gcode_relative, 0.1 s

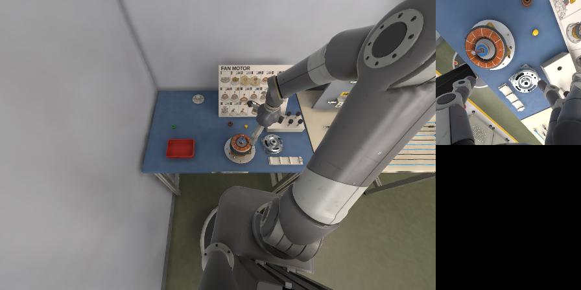R 489 57 174, -1 0 -100, 90 -43 -1, 131, tips 0 -81 176, 30 124 158, 0 74 179, -30 123 158. Base. Camera 3 170 873, 46 10 -88, 21 -98 0

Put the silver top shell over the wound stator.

G91 G1 X6.5 Y-16.4 Z-4.3 A0.2 B-0.4 C-5.9 S134.2
